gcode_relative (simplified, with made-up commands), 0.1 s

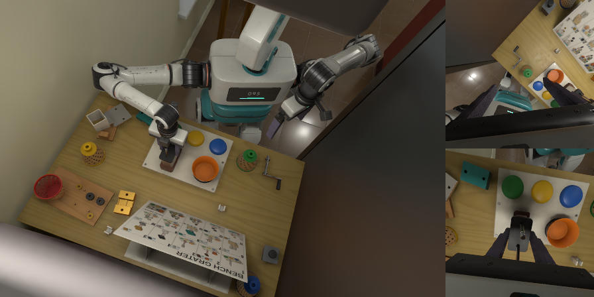R 311 -330 119, 0 0 -100, 41 91 0, 54. L 340 60 359, 0 0 -100, 50 -87 0, 128. Base. Camera 769 -301 1171, -39 16 -91, 9 99 13

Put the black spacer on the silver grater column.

T1 G91 G1 X0.0 Y0.0 Z0.0 A0.0 B0.0 C0.0 S63.9
